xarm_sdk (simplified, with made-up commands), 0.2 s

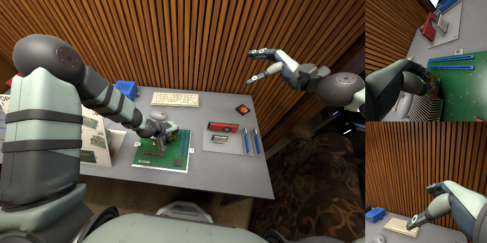R 530 -146 397, 26 82 -51, 94 -8 34, 81, tips 13 -10 103, 18 89 104, 3 90 105, -11 90 102. L 454 99 57, 4 0 -100, -78 63 -3, 15, tips 17 -25 105, 19 -56 106, 4 -49 105, -8 -36 47. Base. Head 7 54. Camera 129 11 650, 57 7 -82, 12 -99 0
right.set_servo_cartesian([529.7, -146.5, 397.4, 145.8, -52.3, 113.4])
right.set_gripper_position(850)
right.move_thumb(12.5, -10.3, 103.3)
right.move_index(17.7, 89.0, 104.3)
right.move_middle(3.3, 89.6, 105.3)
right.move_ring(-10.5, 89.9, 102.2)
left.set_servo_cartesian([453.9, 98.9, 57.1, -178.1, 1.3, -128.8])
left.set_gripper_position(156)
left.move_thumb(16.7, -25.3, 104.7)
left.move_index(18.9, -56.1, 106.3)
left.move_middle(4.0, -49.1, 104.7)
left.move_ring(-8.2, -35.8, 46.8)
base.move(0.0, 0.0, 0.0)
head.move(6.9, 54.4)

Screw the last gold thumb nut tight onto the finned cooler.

right.set_servo_cartesian([528.3, -149.4, 397.7, 145.7, -52.4, 113.5])
left.set_servo_cartesian([453.3, 99.0, 58.7, -178.0, 1.2, -128.9])
left.set_gripper_position(166)
left.move_thumb(14.7, -24.3, 104.7)
left.move_index(18.9, -57.1, 106.3)
left.move_middle(4.0, -50.1, 104.7)
left.move_ring(-8.2, -35.0, 47.4)
base.move(-0.1, -0.1, 0.0)
